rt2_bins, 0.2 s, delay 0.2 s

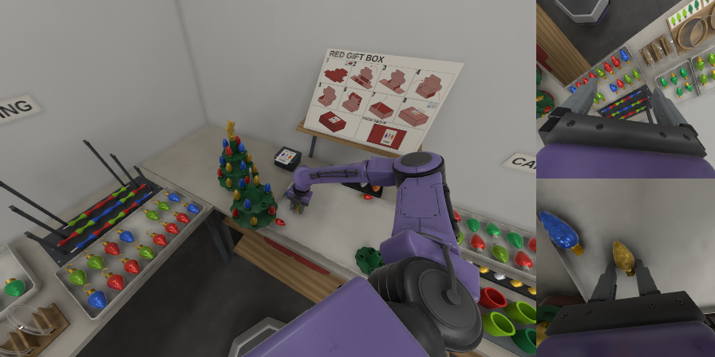R 476 -375 21, -2 2 -100, -82 -57 0, 35. L 475 401 424, 0 0 -100, 21 98 0, 94. Base. Head -28 46. Camera 121 -38 711, 61 -33 -72, -47 -88 0

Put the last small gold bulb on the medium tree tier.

0 131 123 129 130 132 136 130 128 128 128 128 128 128 0 128 128 128 128 128
